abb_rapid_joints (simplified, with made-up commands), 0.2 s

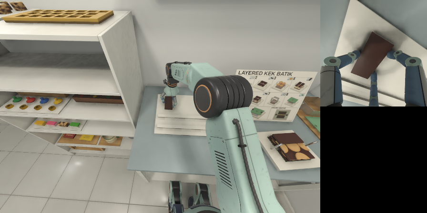R joints -17 40 65 -3 65 107, 577 184 843, 0 0 -100, 2 -100 0, 70, tips 0 -44 147, 37 22 146, -37 22 146. Torso joints 154. Base. Camera 59 216 1400, 64 5 -76, 8 -100 0
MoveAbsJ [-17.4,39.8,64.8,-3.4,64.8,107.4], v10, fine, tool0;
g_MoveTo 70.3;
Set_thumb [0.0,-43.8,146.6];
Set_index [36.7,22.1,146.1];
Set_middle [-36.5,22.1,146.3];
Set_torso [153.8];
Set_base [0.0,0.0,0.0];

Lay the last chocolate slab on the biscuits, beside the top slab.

MoveAbsJ [-17.4,39.3,64.4,-3.3,65.7,107.3], v40, fine, tool0;
g_MoveTo 55.5;
Set_thumb [0.0,-37.2,145.7];
Set_index [32.9,17.6,145.4];
Set_middle [-32.9,17.3,145.5];
Set_base [0.0,-0.1,0.0];
